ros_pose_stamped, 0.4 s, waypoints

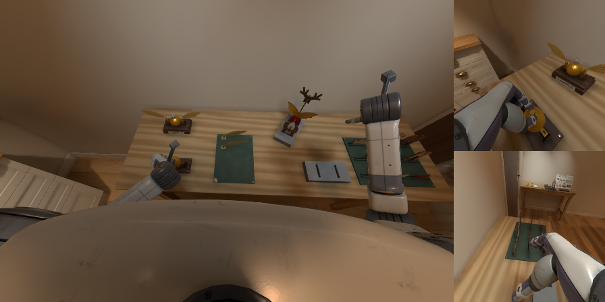R 499 -500 258, 47 -11 -87, -22 -98 0, 96, tips 15 -12 123, 21 106 124, 4 106 125, -13 107 122, -28 104 102. L 395 274 85, 45 -14 -88, -30 -95 0, 3, tips 15 -34 124, 16 -57 126, 6 -45 63, -10 -43 56, -22 -42 51. Base. Head 3 62. Camera 114 4 718, 47 3 -88, 5 -100 0
right_pose: {position: {x: 0.4985, y: -0.4996, z: 0.2584}, orientation: {x: 0.962, y: -0.107, z: 0.249, w: 0.027}}
right_gripper: {position: 0.0960}
right_thumb: {thumb_x: 0.0150, thumb_y: -0.0121, thumb_z: 0.1231}
right_index: {index_x: 0.0211, index_y: 0.1057, index_z: 0.1242}
right_middle: {middle_x: 0.0040, middle_y: 0.1064, middle_z: 0.1253}
right_ring: {ring_x: -0.0125, ring_y: 0.1067, ring_z: 0.1216}
right_little: {little_x: -0.0281, little_y: 0.1044, little_z: 0.1022}
left_pose: {position: {x: 0.3954, y: 0.2740, z: 0.0850}, orientation: {x: 0.959, y: -0.145, z: 0.242, w: 0.038}}
left_gripper: {position: 0.0026}
left_thumb: {thumb_x: 0.0149, thumb_y: -0.0336, thumb_z: 0.1242}
left_index: {index_x: 0.0158, index_y: -0.0571, index_z: 0.1258}
left_middle: {middle_x: 0.0064, middle_y: -0.0453, middle_z: 0.0625}
left_ring: {ring_x: -0.0100, ring_y: -0.0428, ring_z: 0.0559}
left_little: {little_x: -0.0218, little_y: -0.0417, little_z: 0.0513}
base: {forward: 0.0000, left: 0.0000, turn_left: 0.000}
head: {pan: 0.054, tilt: 1.080}

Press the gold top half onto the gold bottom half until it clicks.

right_index: {index_x: 0.0211, index_y: 0.1056, index_z: 0.1243}
right_ring: {ring_x: -0.0126, ring_y: 0.1067, ring_z: 0.1216}
left_pose: {position: {x: 0.3977, y: 0.2755, z: 0.0714}, orientation: {x: 0.960, y: -0.146, z: 0.237, w: 0.035}}
left_gripper: {position: 0.0000}
left_thumb: {thumb_x: 0.0169, thumb_y: -0.0487, thumb_z: 0.1195}
left_index: {index_x: 0.0188, index_y: -0.0435, index_z: 0.1200}
left_middle: {middle_x: 0.0064, middle_y: -0.0453, middle_z: 0.0623}
left_ring: {ring_x: -0.0101, ring_y: -0.0431, ring_z: 0.0558}
left_little: {little_x: -0.0214, little_y: -0.0417, little_z: 0.0513}
base: {forward: -0.0001, left: -0.0001, turn_left: 0.000}
head: {pan: 0.051, tilt: 1.078}
